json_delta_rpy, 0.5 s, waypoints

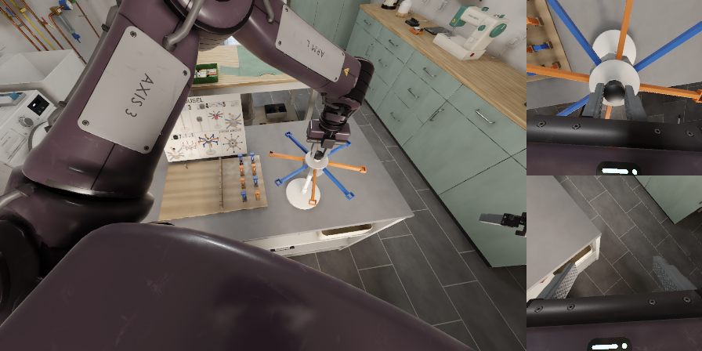R 431 -467 1224, 51 -23 -83, -12 -97 20, 110. L 541 -10 1152, 0 0 -100, 25 -97 0, 28. Base. Head 22 57. Camera 121 22 1610, 50 20 -84, 37 -93 0

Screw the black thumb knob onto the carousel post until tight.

{"right": {"position": {"x": -0.1, "y": 0.0, "z": 0.1}, "rotation": {"roll": -0.1, "pitch": 0.0, "yaw": 0.0}}, "left": {"position": {"x": -0.4, "y": -0.6, "z": -0.4}, "rotation": {"roll": 0.1, "pitch": 0.1, "yaw": 6.1}, "grip": 0.40}, "base": {"forward": -0.1, "left": 0.0, "turn_left": 0.0}, "head": {"pan": 0.2, "tilt": 0.0}}
